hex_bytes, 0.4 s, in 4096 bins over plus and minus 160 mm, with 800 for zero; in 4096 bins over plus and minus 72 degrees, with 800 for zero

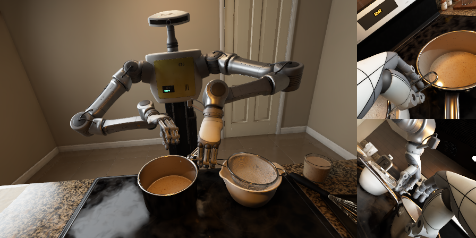R -61 340 590, 23 74 -63, 47 -66 -59, 57, tips 13 14 134, 25 87 136, 6 88 135, -11 89 131. L 49 360 484, -10 99 2, 22 0 97, 7, tips 16 -37 134, 25 -61 135, 6 -58 135, -11 -63 131. Camera 474, -4 38 92, 100 10 0

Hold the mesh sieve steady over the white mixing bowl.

8038018008008008007288008008008008008008008008008008008007BDA107897C783C9C3FFF800800800800800800800800800800800800
